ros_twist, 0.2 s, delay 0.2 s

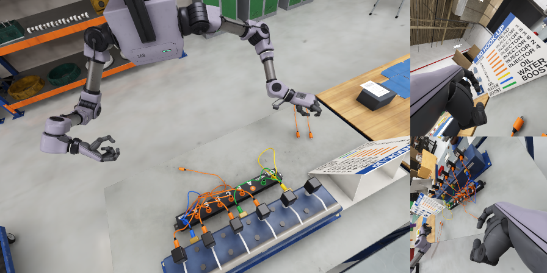R 455 -200 273, -48 86 -18, 67 23 -71, 12, tips 16 27 108, 23 65 109, 5 43 74, -11 40 66, -27 38 59. L 377 690 133, 31 53 -79, -58 -55 -60, 12, tips 16 -27 108, 23 -66 109, 5 -44 74, -11 -40 66, -27 -38 59. Base. Camera 976 190 893, -61 -3 -79, 12 98 -13

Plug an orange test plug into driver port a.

right_twist: {linear: {x: 0.000, y: 0.000, z: 0.000}, angular: {x: 0.00, y: 0.00, z: 0.00}}
right_gripper: {position: 0.012}
right_thumb: {thumb_x: 0.000, thumb_y: 0.000, thumb_z: 0.000}
right_index: {index_x: 0.000, index_y: 0.000, index_z: 0.000}
right_middle: {middle_x: 0.000, middle_y: 0.000, middle_z: 0.000}
right_ring: {ring_x: 0.000, ring_y: 0.000, ring_z: 0.000}
right_little: {little_x: 0.000, little_y: 0.000, little_z: 0.000}
left_twist: {linear: {x: -0.018, y: -0.059, z: -0.113}, angular: {x: -1.10, y: -0.41, z: 0.49}}
left_gripper: {position: 0.012}
left_thumb: {thumb_x: 0.000, thumb_y: 0.000, thumb_z: 0.000}
left_index: {index_x: 0.000, index_y: 0.000, index_z: 0.000}
left_middle: {middle_x: 0.000, middle_y: 0.000, middle_z: 0.000}
left_ring: {ring_x: 0.000, ring_y: 0.000, ring_z: 0.000}
left_little: {little_x: 0.000, little_y: 0.000, little_z: 0.000}
cmd_vel: {linear: {x: 0.000, y: 0.000}, angular: {z: 0.00}}
